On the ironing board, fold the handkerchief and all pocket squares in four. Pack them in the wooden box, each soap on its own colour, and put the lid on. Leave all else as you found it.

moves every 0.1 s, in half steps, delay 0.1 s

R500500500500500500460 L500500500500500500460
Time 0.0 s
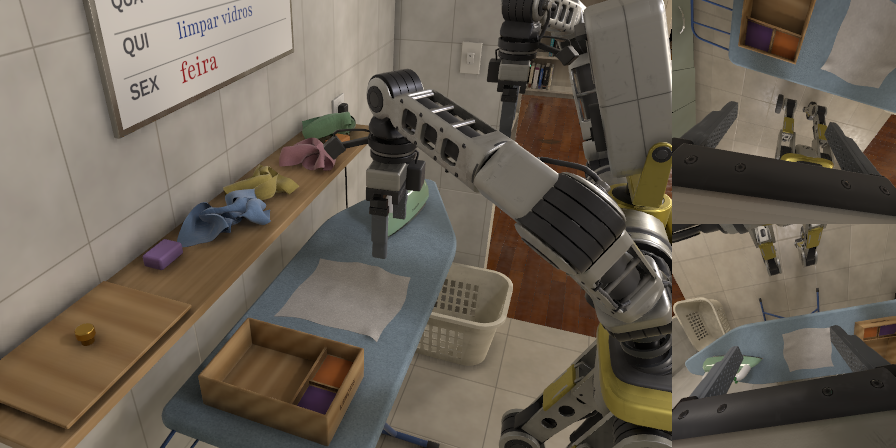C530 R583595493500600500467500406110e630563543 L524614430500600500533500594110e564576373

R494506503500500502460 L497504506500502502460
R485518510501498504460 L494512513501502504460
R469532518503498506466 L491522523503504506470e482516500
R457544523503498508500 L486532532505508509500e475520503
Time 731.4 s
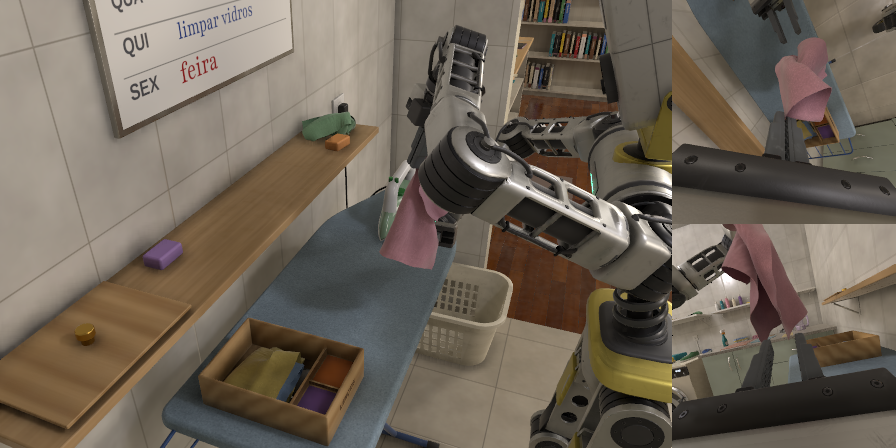C530 R546658497463469413408501539028e617631573 L538606478472595514537524410002e542574401

R487500474
R488500472
R488500472
R488496472
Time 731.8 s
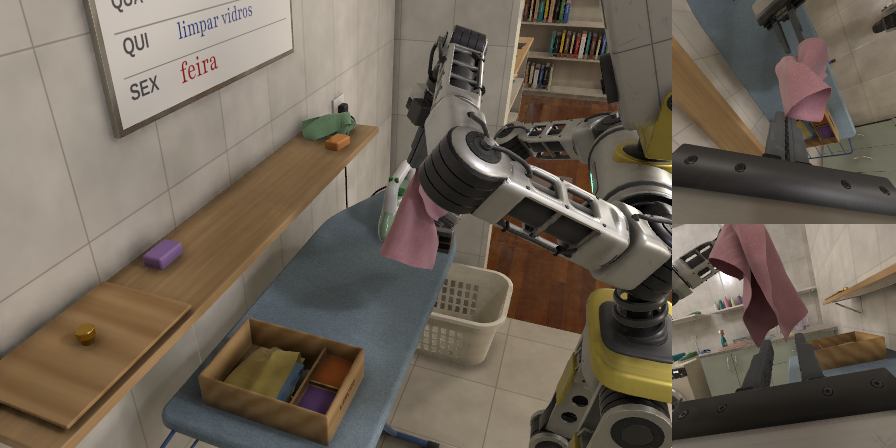C530 R543658491463469413408501539028e613633571 L538606478472595514537524410002e542574401

R487494474
R489490474e483498492
R491490479
R494490483
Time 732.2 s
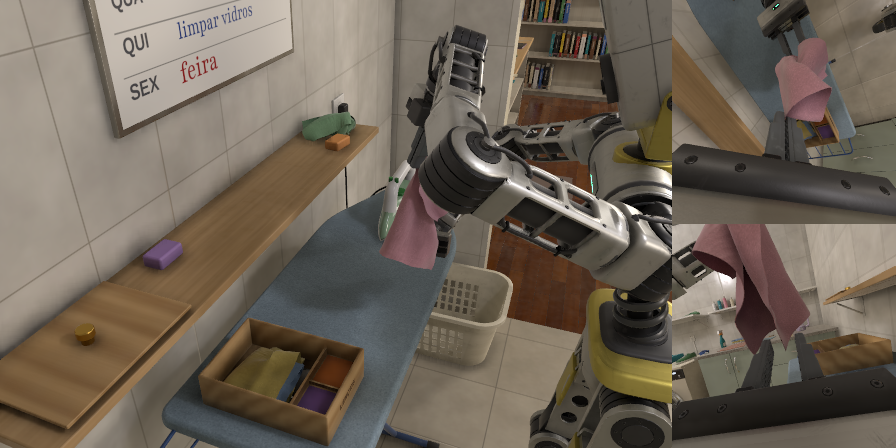C530 R540657485463469413408501539028e610634568 L538606478472595514537524410002e542574401

R496494487
R497496494
hold
hold
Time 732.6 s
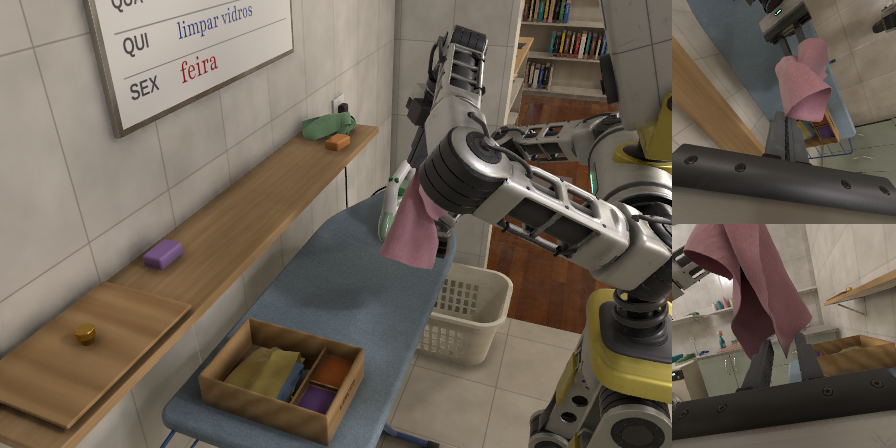C530 R539656483463469413408501539028e609634568 L538606478472595514537524410002e542574401

R500500500500500500495
hold
hold
R500500500500500500495
hold
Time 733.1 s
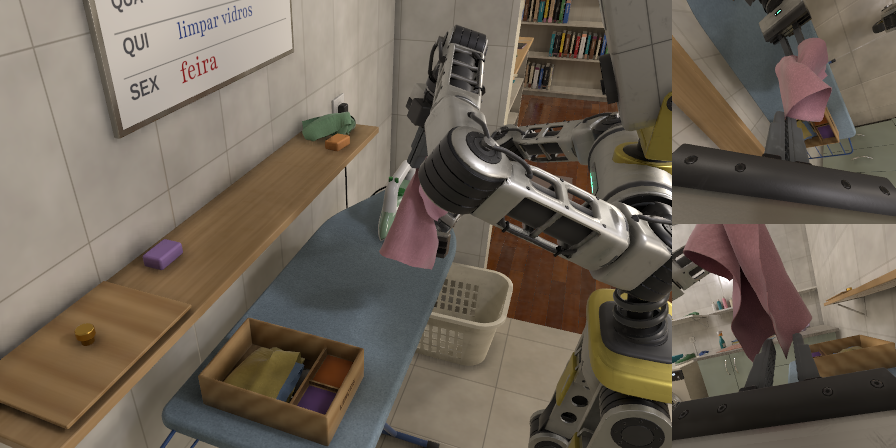C530 R539656483463469413408501539023e609634568 L538606478472595514537524410002e542574401

R500500500500500500495
hold
R500500500500500500496
hold
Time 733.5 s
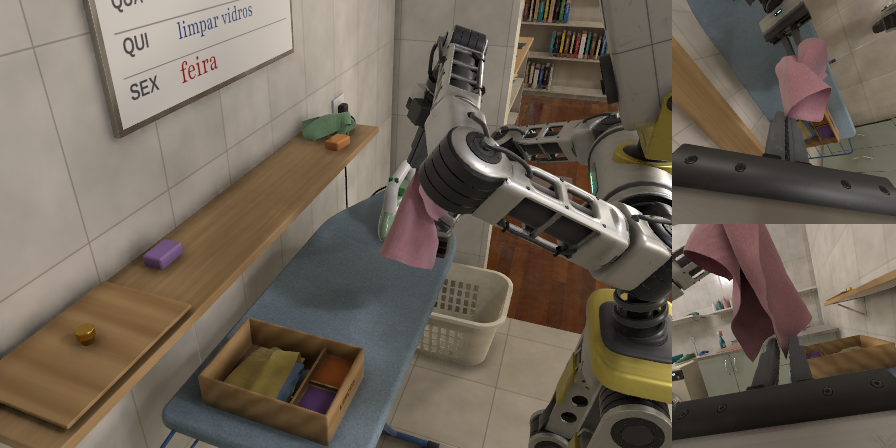C530 R539656483463469413408501539013e609634568 L538606478472595514537524410002e542574401

R500500500500500500497
hold
R500500500500500500497
hold
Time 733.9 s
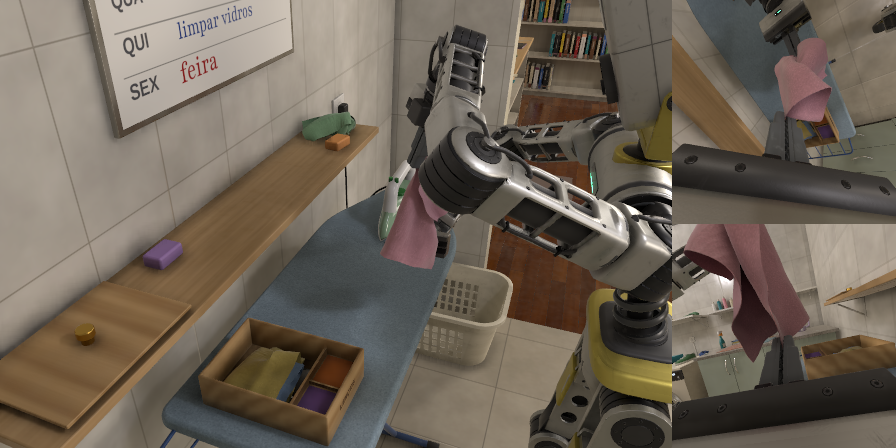C530 R539656483463469413408501539002e609634568 L538606478472595514537524410002e542574401

hold
R500500500500500500505
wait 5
R503498506506500501500 L500500498500498500500
R506496513512500500500 L500500498500494502500
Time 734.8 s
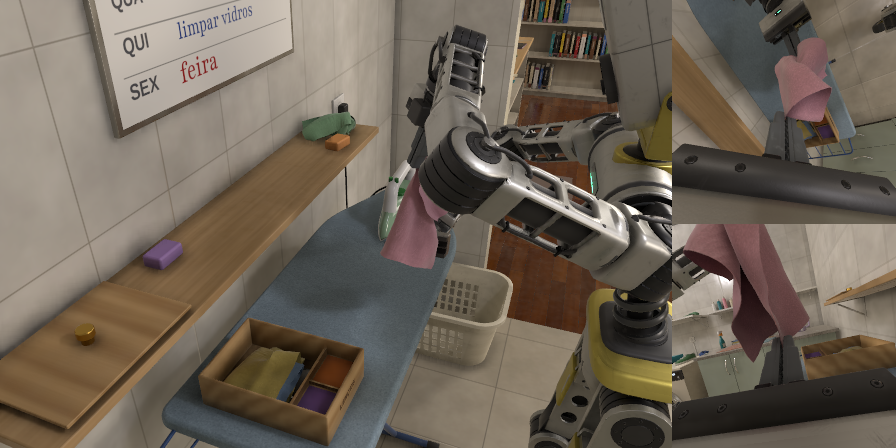C530 R539656483463469413408501539002e609634568 L538606478472595514537524410002e542574401

R509494521519502496500 L499500496498490502500e506488501
R513492526525502495500 L499500494498488502500
R516488530529500496500 L499502492498486502500
R516486530531500494500 L497504490498486502500
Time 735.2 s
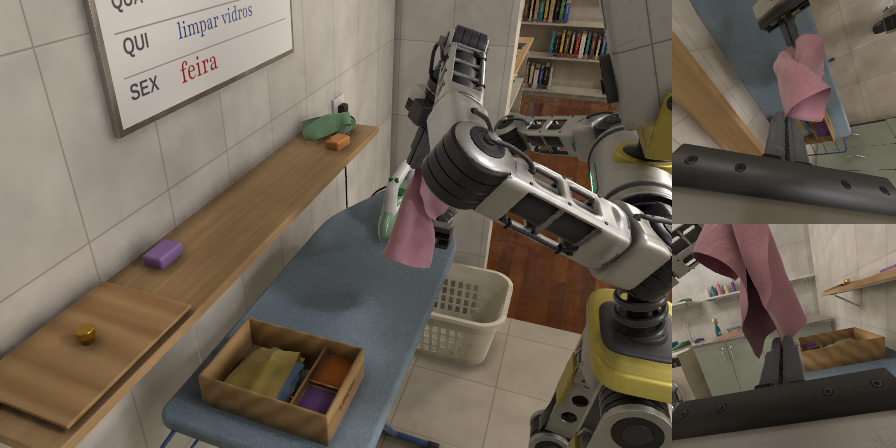C530 R541654487461482410408497540002e613627573 L538606477470595511543524413002e543572401

R516484530533500494500 L497504492498486502500
R516482530533500494500e528428520 L497504492500484502500
R514480530533502494500e526428516 L499506492500484500500
R514480528533502494500e529432510 L497506490502486498500
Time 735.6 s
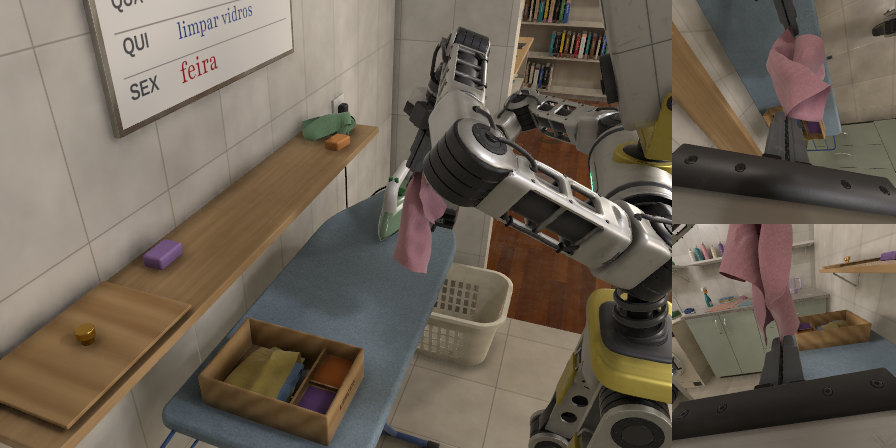C530 R545651494461506408408492539002e620613578 L537607475467594507552524418002e543571402

R515478526531502494500 L499508490503486496500
R515476526531502496500 L499508490505486495500
R515472526533504496500e534438500 L499510492511486491500
R513470524533506496500e535438497 L501514492518488486500
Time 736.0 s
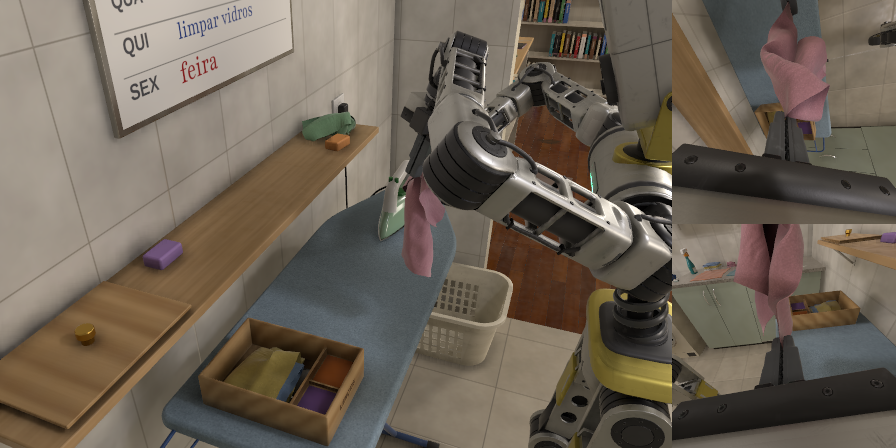C530 R548647499460526412409487538002e627598580 L537608473469595505560524423002e543572400

R513466524533506496500e534430490 L501518492522490483500
R515462526533506496500e534426484 L499522492525490481500
R515460526533506496500e536436485 L499524492525488481500
R515458524533508498500e538452487 L501526492525490481500
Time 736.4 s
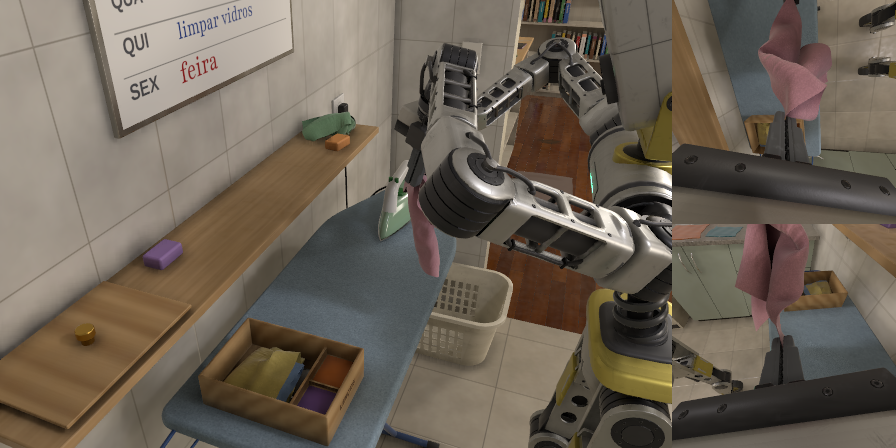C530 R552639506457550425410479538002e635583578 L537612471480596518570527434002e541578392

R513458522531508498500e534460486 L503530492527490479500
R512458520531508496500e526460483 L503530494527490479500
R508460515531508496500e519456478 L500528498527492479500
R507460511529508496500e514454474 L502528502527494481500
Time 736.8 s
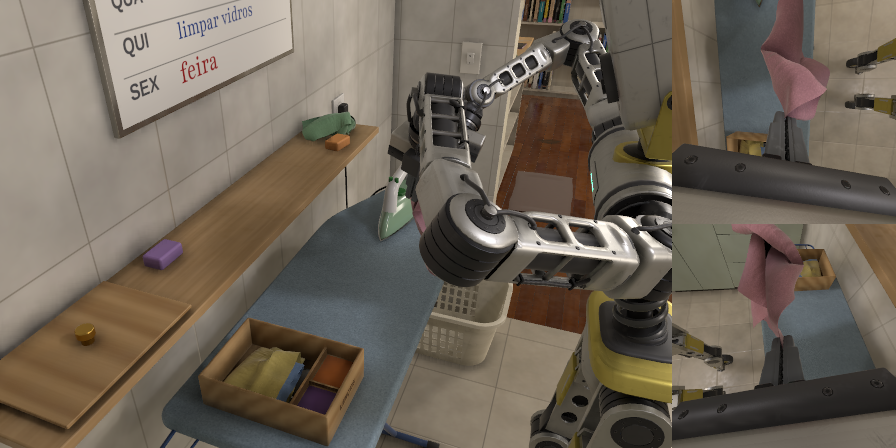C530 R555630510454567442412472538002e642574574 L538618469492593535579527446002e540587381

R505462507525508497500e507460475 L505528505527496481500
R501462504523506497500e503466478 L505528507527498481500
R502464500519506496500e496472481 L507528511527500481500
R501464496517506496500e494476483 L506528513527500479500
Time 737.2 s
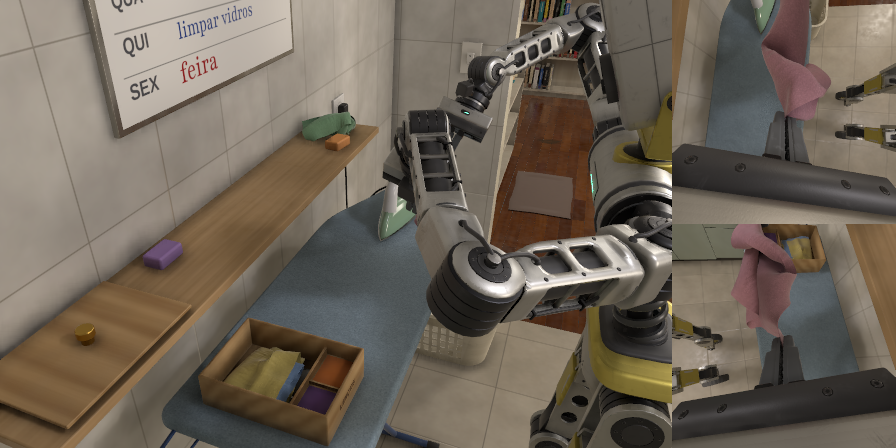C530 R556621512453578459413467536002e644565569 L538624470504584553585525454002e542597372

R499464494517506496500e490476481 L508528515529500482500
R499464492517506496500e486478480 L508530515529500482500
R498466488516506498500e485478480 L510530517527502481500
R496466487516506498500e481478479 L511532522527502481500
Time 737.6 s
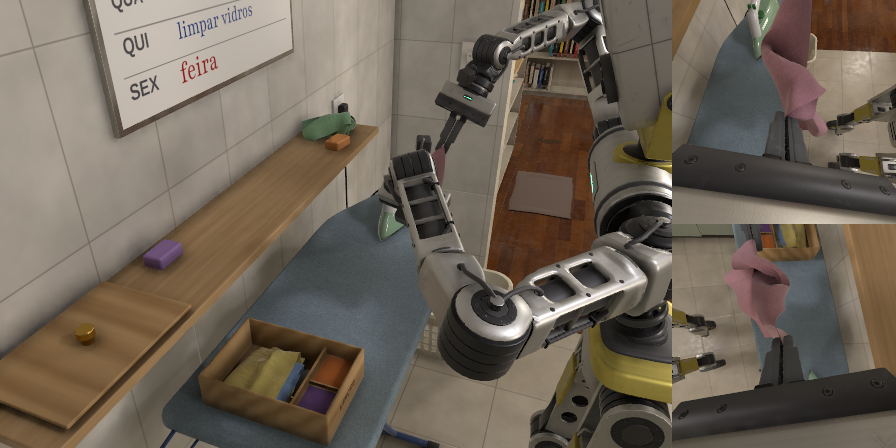C530 R556613511454584471413465536002e642560565 L540631473516570570588521458002e544607366

R496466485515506496500e477478477 L511534524527502481500
R494468481515506496500e473480476 L511532524526502483500
R493470477513506496500e471482476 L511530524524502485500
R493472479512504498500e471484478 L511528524522502485500
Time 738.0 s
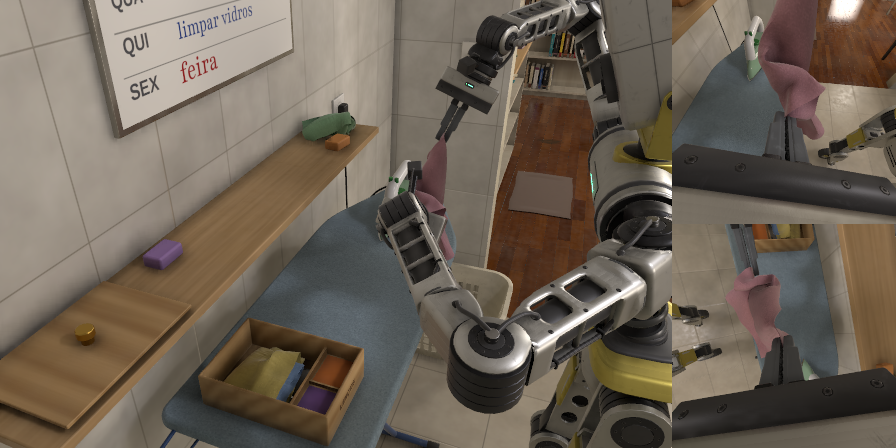C530 R555606508455588484414463536002e637555560 L543638478526552581590517461002e546618364

R494480483510504499500e476488483 L508524519518502488500
R496486487506502499500e481492487 L506516515513500492500
Re491498493 L503508508
R498498498500500500500
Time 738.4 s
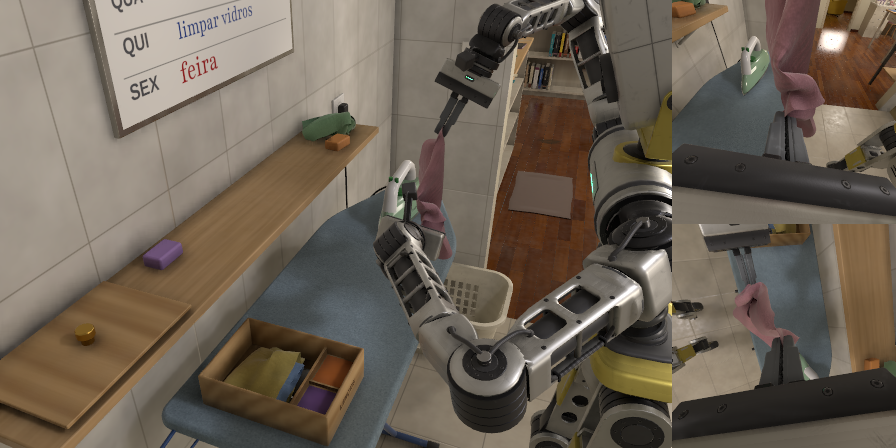C530 R554601504456590491415462536002e632552556 L544643482531539587591514462002e547626365

R500500500
hold
hold
hold
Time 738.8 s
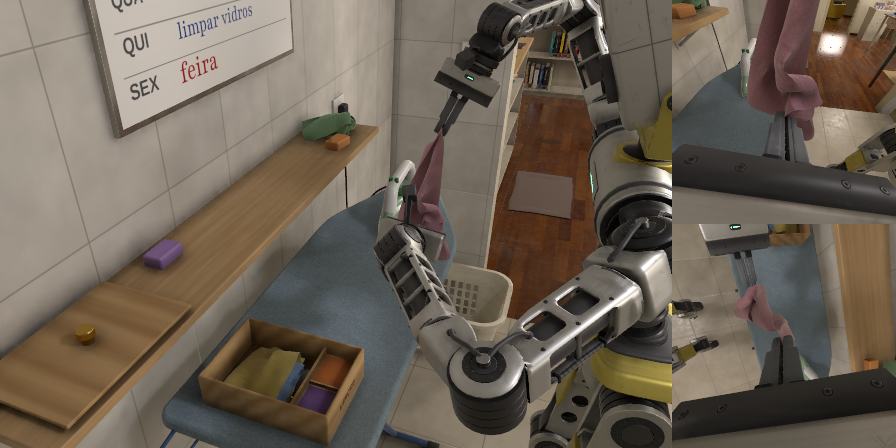C530 R554601503457590492415462536002e631552556 L545643483531537588591514462002e547626365

hold
L500500500500500500526
hold
hold
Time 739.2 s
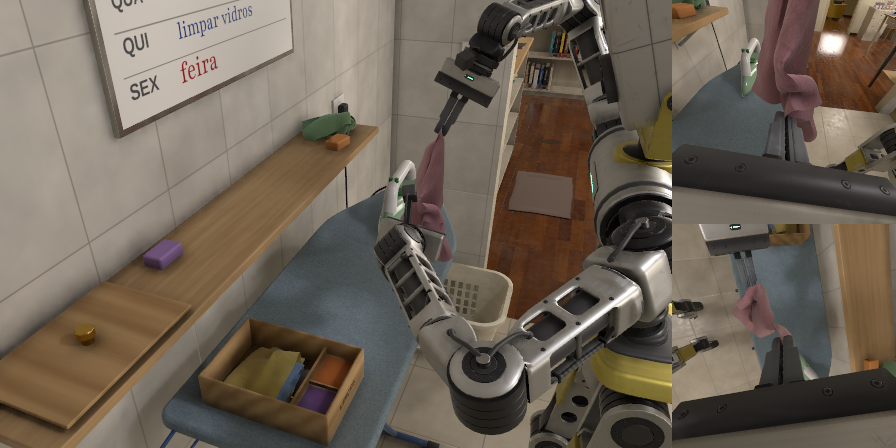C530 R554601503457590492415462536002e631552556 L545643483531537588591514462010e547626365

hold
hold
hold
L500500498
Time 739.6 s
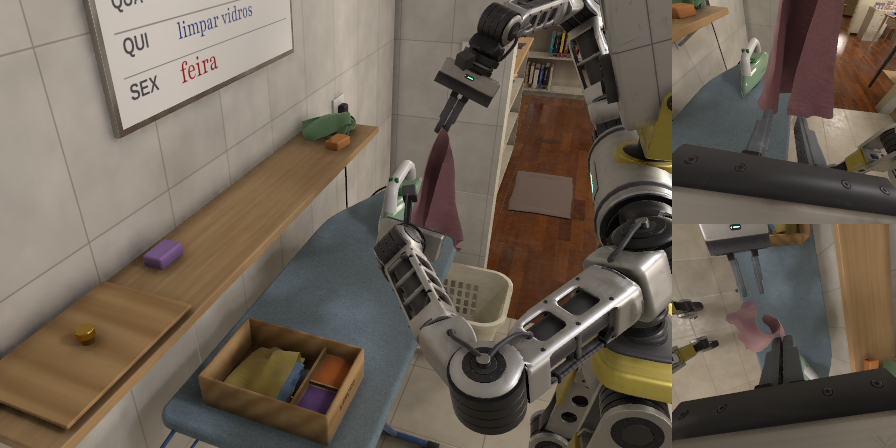C530 R554601503457590492415462536002e631552556 L545643483531537588591514462028e547626365

L499496494
L496492487
L493490479
L491490473
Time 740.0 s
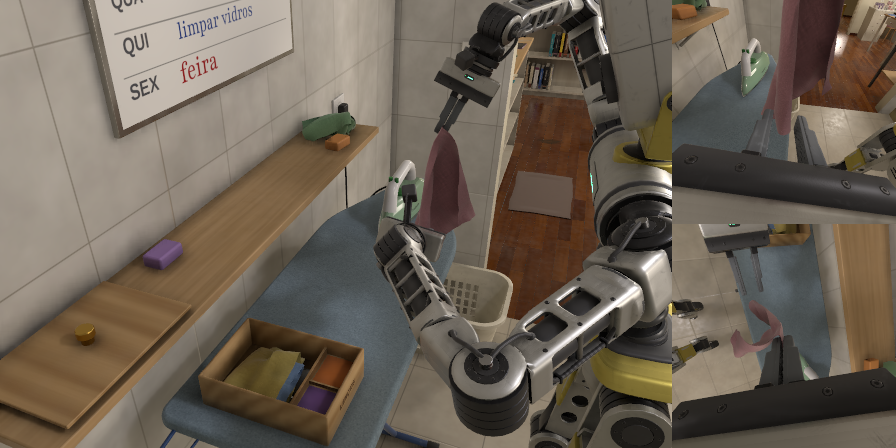C530 R554601503457590492415462536002e631552556 L544642482531537588591514462028e548626364

L493492477504502497500
L496496485509502493500
L495500491515502492500
L497502492517502490500
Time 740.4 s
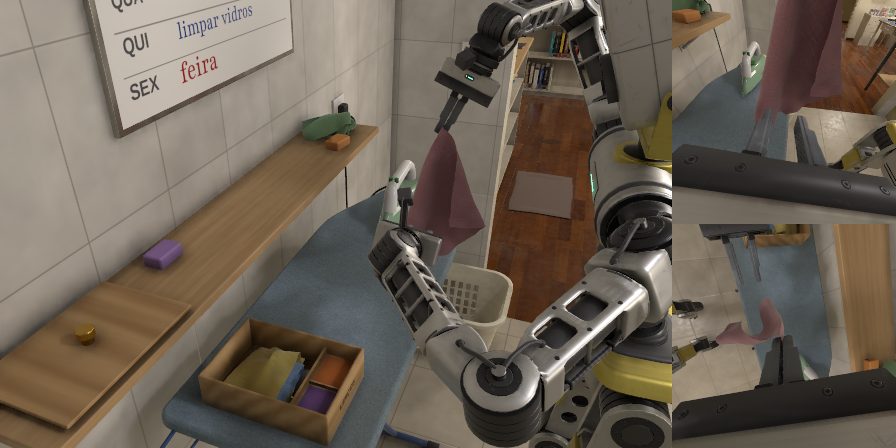C530 R554601503457590492415462536002e631552556 L543641477532534588591513462028e550627361

L497506494520502488500
L499508496522502487500
L499512496524504487500
L498516498524504487500
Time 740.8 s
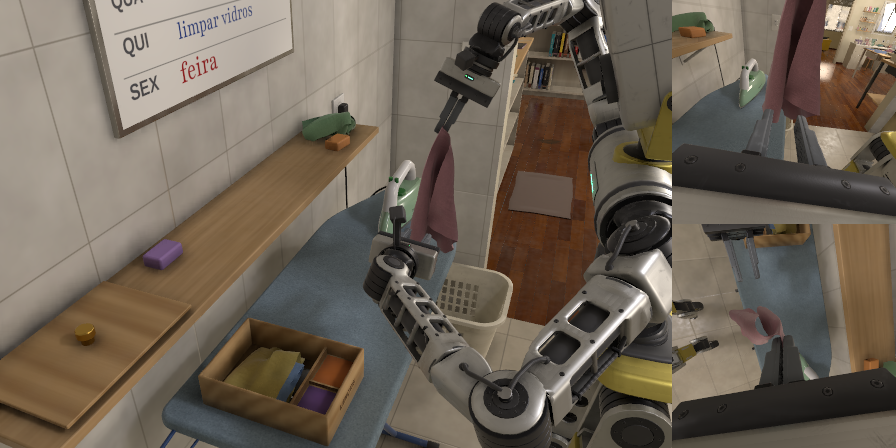C530 R554601503457590492415462536002e631552556 L542642475536517592592510462028e554634360

L498522498522502487500e526562518
L498524498522502487500e529566522
L498520500517502490500e523552521
L500514500513502494500e516536516
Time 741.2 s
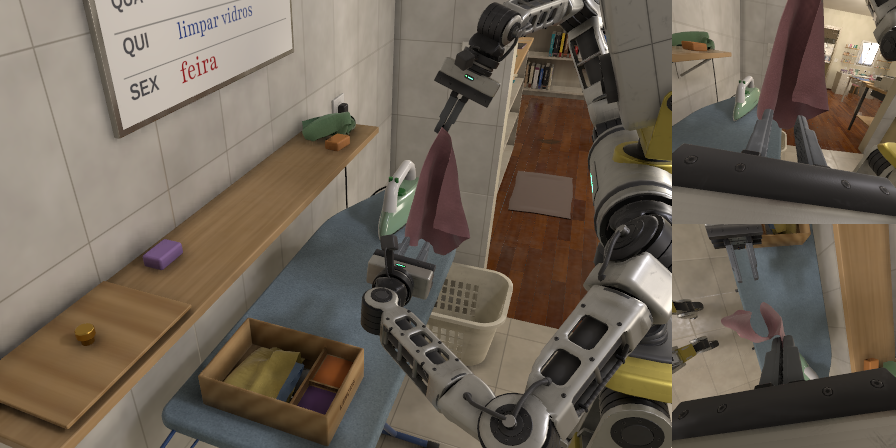C530 R554601503457590492415462536002e631552556 L542646475539498592592508462028e559647363

L500510500e511520509
hold
hold
hold
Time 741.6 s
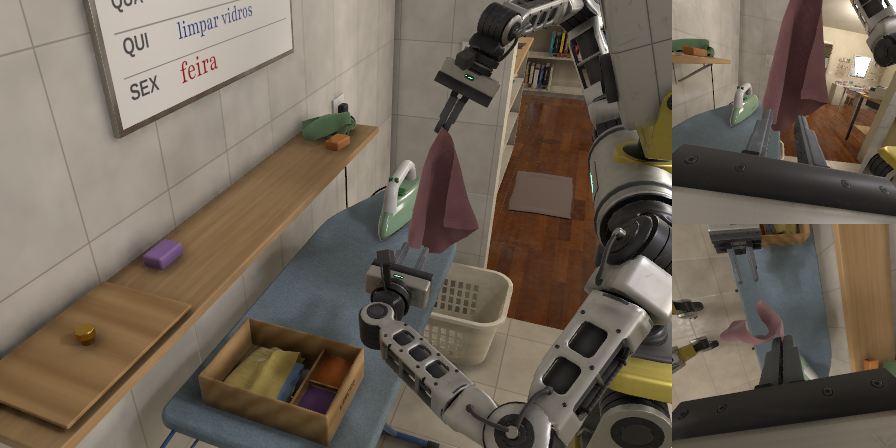C530 R554601503457590492415462536002e631552556 L541648475539491591592507461028e562652366

hold
hold
hold
hold
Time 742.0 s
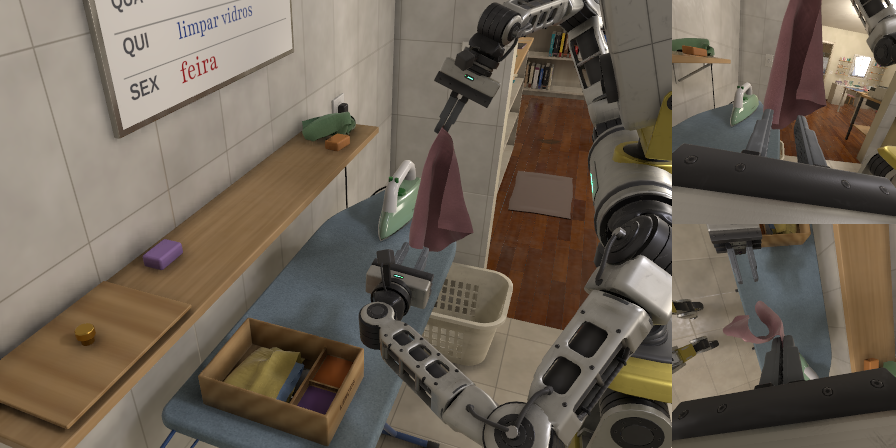C530 R554601503457590492415462536002e631552556 L541648475539491592592507461028e562652366

hold
hold
hold
hold
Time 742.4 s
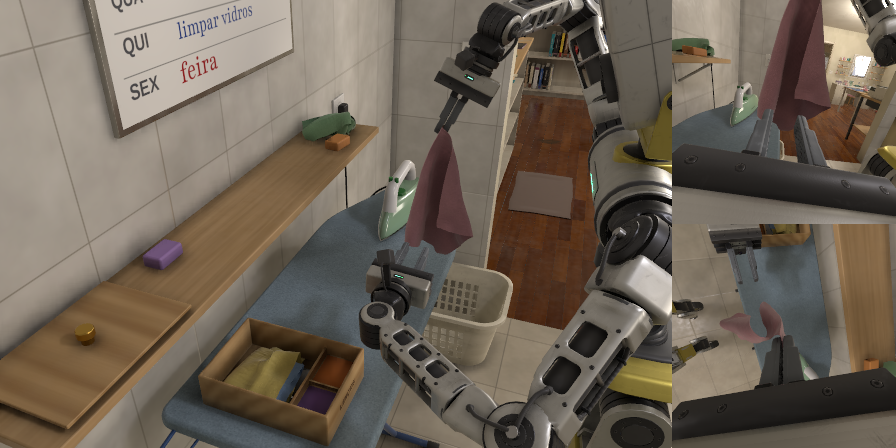C530 R554601503457590492415462536002e631552556 L541648475539491592592507461028e562652366

hold
hold
hold
hold
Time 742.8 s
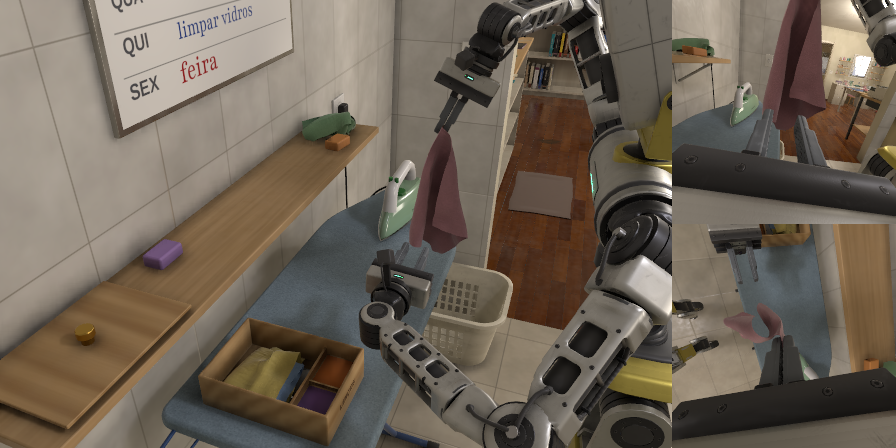C530 R554601503457590492415462536002e631552556 L541648475539491592592507461028e562652366

hold
hold
hold
hold
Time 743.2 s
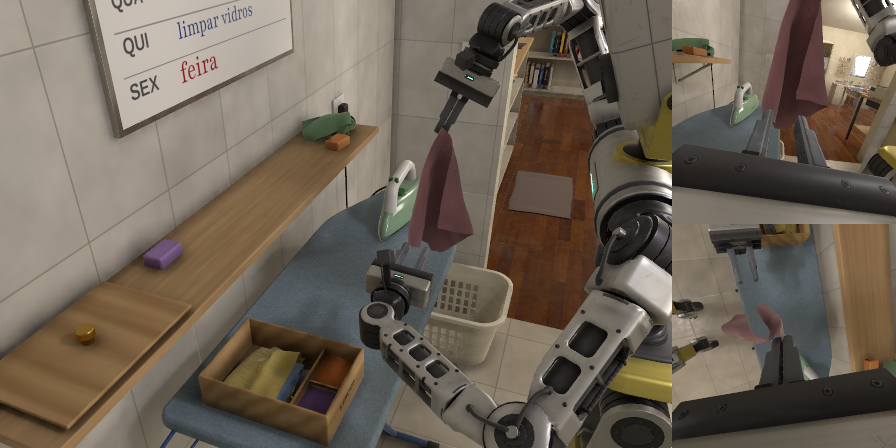C530 R554601503457590492415462536002e631552556 L541648475539491592592507461028e562652366

hold
hold
hold
hold
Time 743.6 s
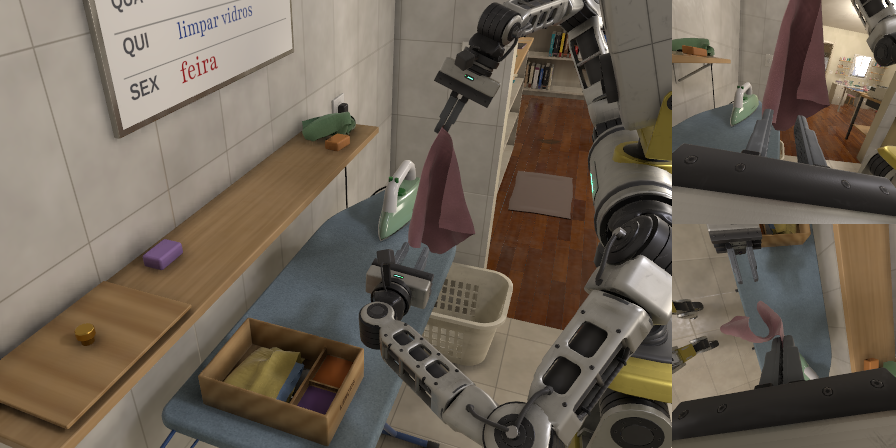C530 R554601503457590492415462536002e631552556 L541648475539491592592507461028e562652366

hold
hold
hold
hold
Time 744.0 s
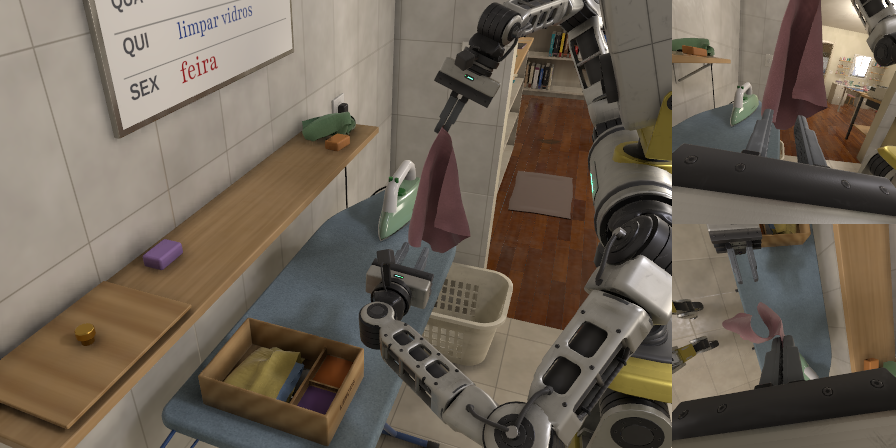C530 R554601503457590492415462536002e631552556 L541648475539491592592507461028e562652366

hold
R500500500504500499500
R500500500507498495500e482502498
R498500498511496493500e472506496
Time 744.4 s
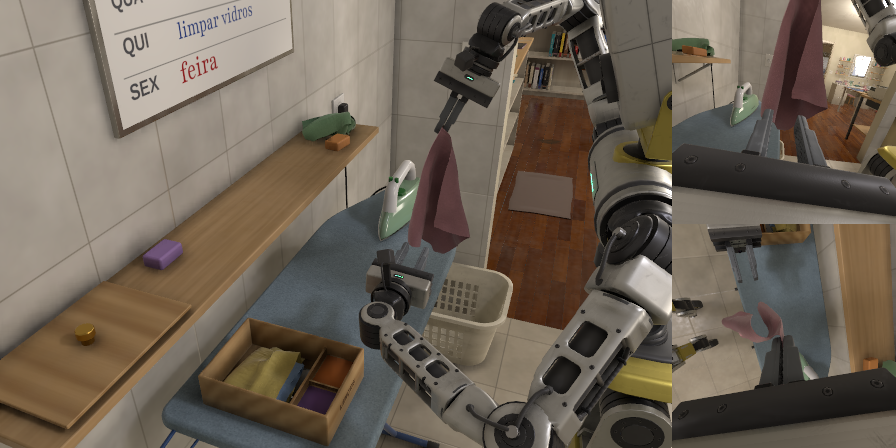C530 R554601504458590493414462535002e631552555 L541648475539491592592507461028e562652366

R498502500515496492500
R498502500518494488500
R500502498520494486500
R498502500522494489500
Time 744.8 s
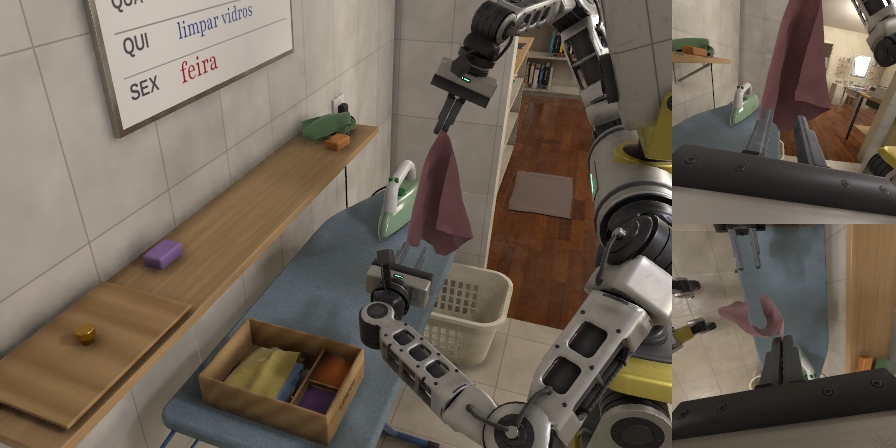C530 R553601503465594502410466527002e625551553 L541648475539491592592507461028e561652366

R498500500520494488500
R498500500520492488500
R498500500520492486500
R498500500522494487500
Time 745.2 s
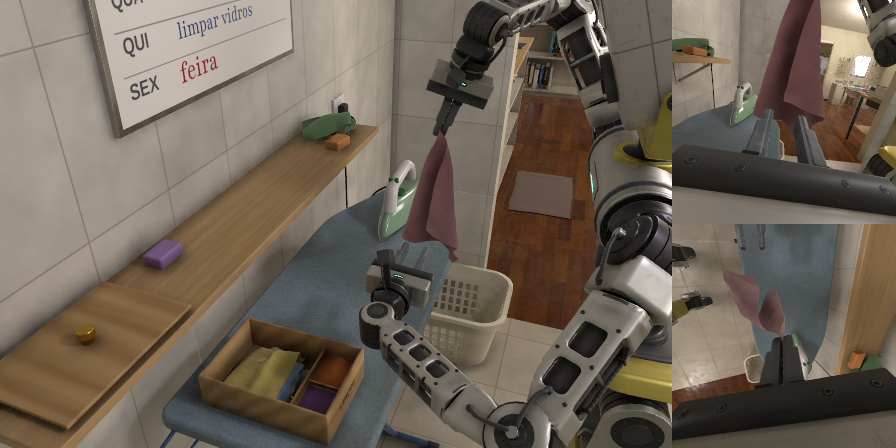C530 R553601503473595515406471517002e620548546 L541648475539491592592507461028e562652366

R498500500522494489500
R498500500520494488500
R498500500520494488500
R498500500520494486500
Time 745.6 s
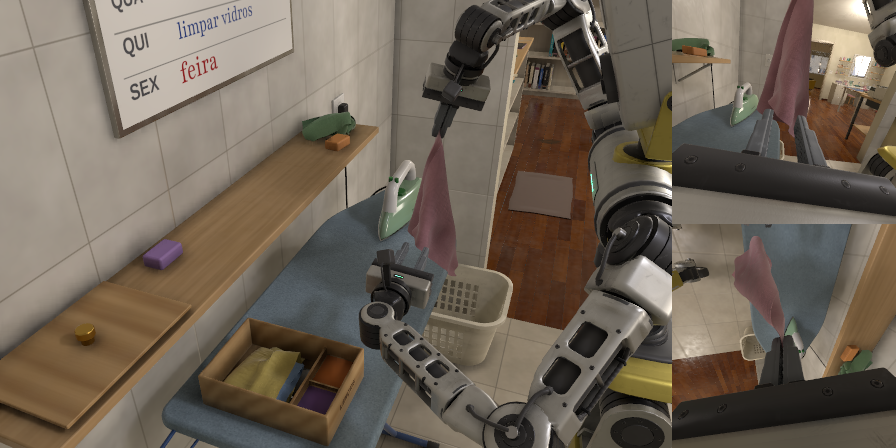C530 R553601503482594529403478509002e615547539 L541648475539491592592507461028e562652366

R498500500520494486500
R498498500520494488500e485494462
R498498500520494488500
R498498500520494488500
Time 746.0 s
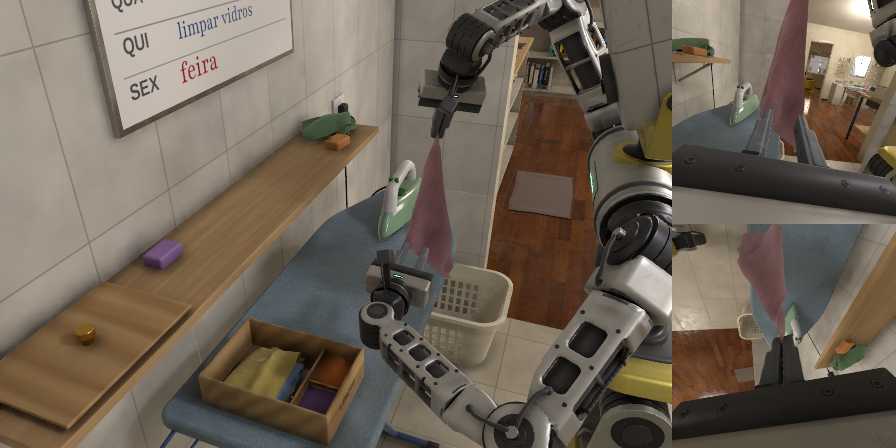C530 R552601503489590542401487502002e610546531 L541648475539491592592507461028e562652366

R498500500517494490500e491494464
R498500500513496492500
R500498500509496495500
hold
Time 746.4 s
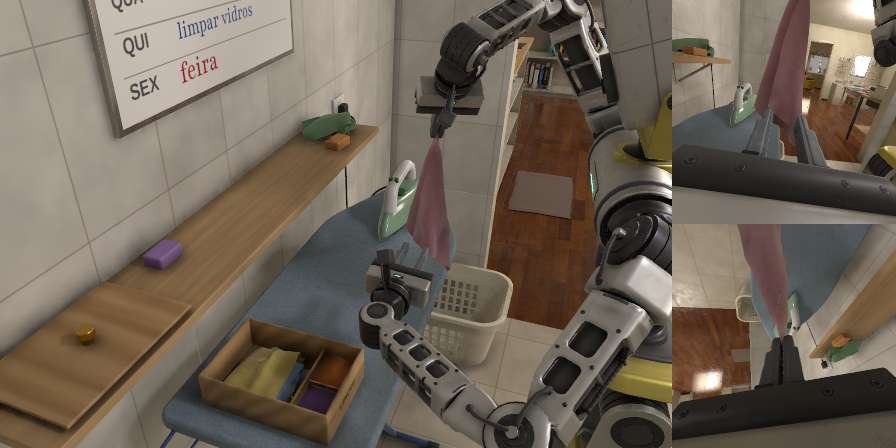C530 R552601503493585551400494498002e608545524 L541648475539491592592507461028e562652366

R500500500
hold
hold
hold
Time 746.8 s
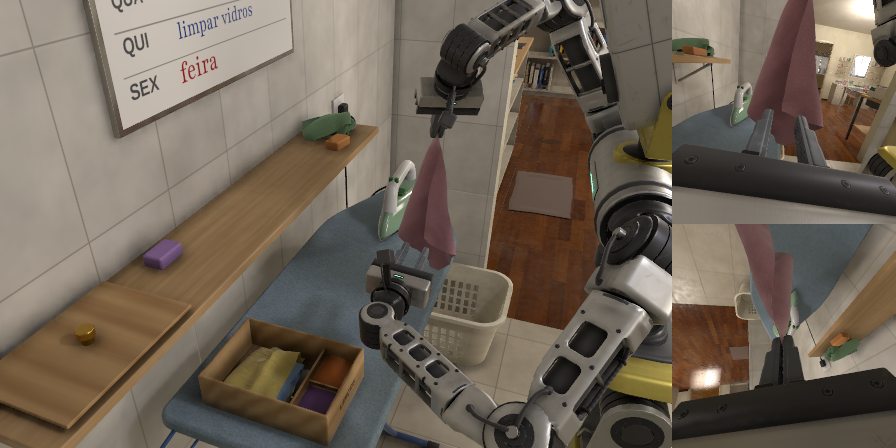C530 R552601503493585553400495496002e607545523 L541648475539491592592507461028e562652366

hold
hold
hold
hold
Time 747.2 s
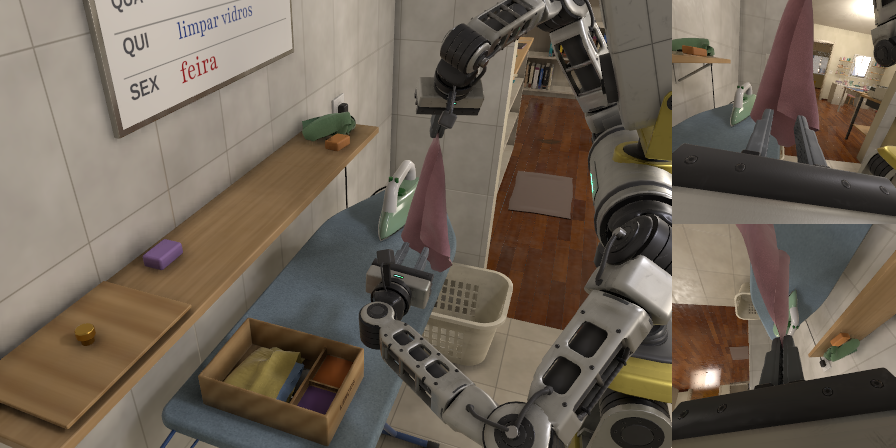C530 R552601503493585553400494496002e607545523 L541648475539491592592507461028e562652366

hold
hold
hold
hold
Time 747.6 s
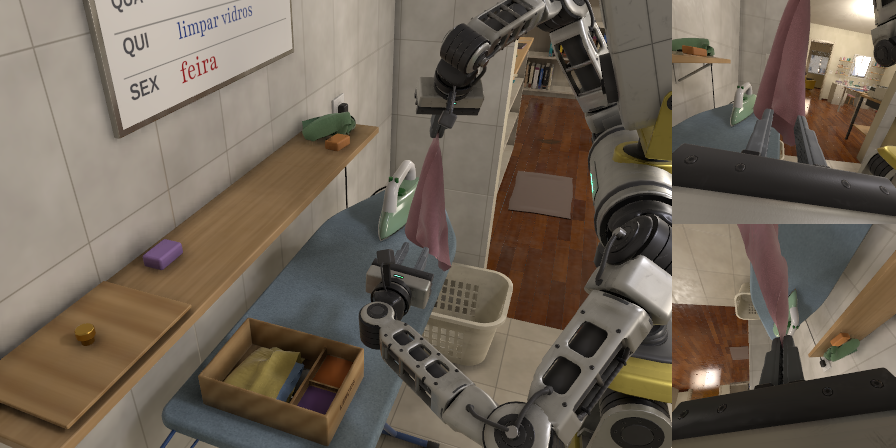C530 R552601503493585553400494496002e607545523 L541648475539491592592507461028e562652366

hold
hold
hold
hold
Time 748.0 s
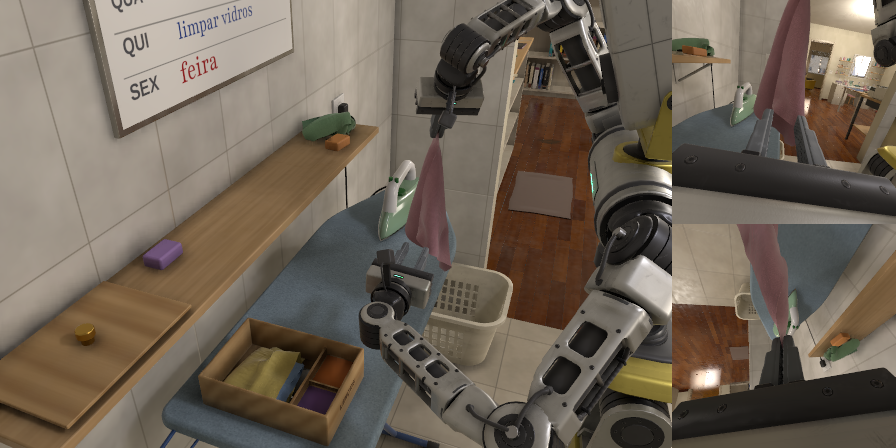C530 R552601503493585553400494496002e607545523 L541648475539491592592507461028e562652366

hold
hold
hold
hold
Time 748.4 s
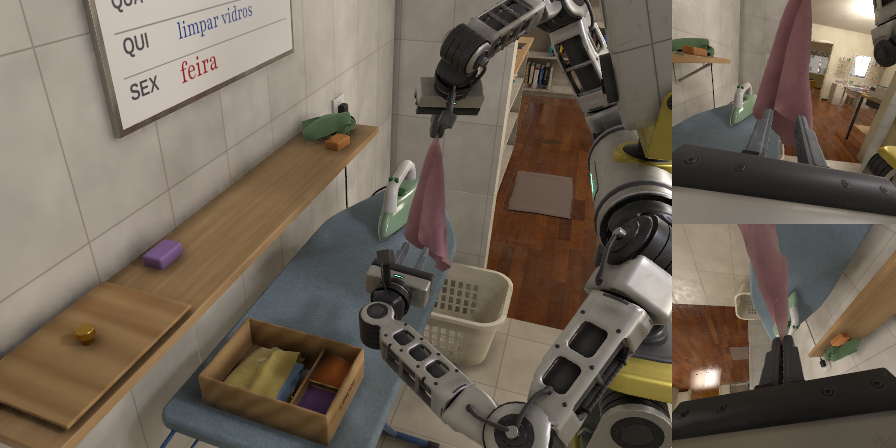C530 R552601503493585553400494496002e607545523 L541648475539491592592507461028e562652366

hold
hold
hold
hold
